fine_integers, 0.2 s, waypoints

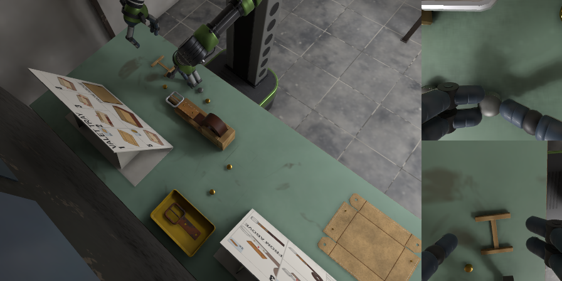R 427 -80 128, -2 0 -100, -100 -2 2, 69, tips 0 -43 145, 12 42 146, -12 42 146. L 406 117 7, 0 4 -100, -2 -100 -4, 14, tips 0 16 129, 12 -15 131, -12 -16 130. Base. Camera 757 661 903, -23 -31 -92, -70 71 -6
42728,-8008,12797,22300,-21905,-216,6861,0,-4339,14517,1151,4222,14633,-1152,4241,14628,40560,11686,675,-31054,263,-48,1374,0,1579,12855,1151,-1458,13067,-1151,-1551,13011,0,0,0

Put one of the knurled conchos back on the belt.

42688,-8005,12817,22301,-21905,-212,6930,0,-4365,14517,1151,4250,14633,-1152,4226,14625,41315,12352,4017,-30809,-4476,-7,0,0,1305,12720,1151,-1165,12941,-1152,-1348,12904,-9,0,-1
